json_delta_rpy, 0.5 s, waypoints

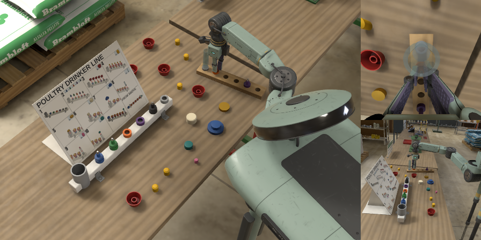R 800 -283 58, 0 0 -100, 43 -90 0, 11. Base. Camera -265 661 1528, 50 -35 -79, -58 -82 0

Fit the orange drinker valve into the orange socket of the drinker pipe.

{"arm": {"position": {"x": -1.2, "y": 8.0, "z": 105.7}, "rotation": {"roll": -0.4, "pitch": 0.1, "yaw": 1.5}, "grip": 0.05}}
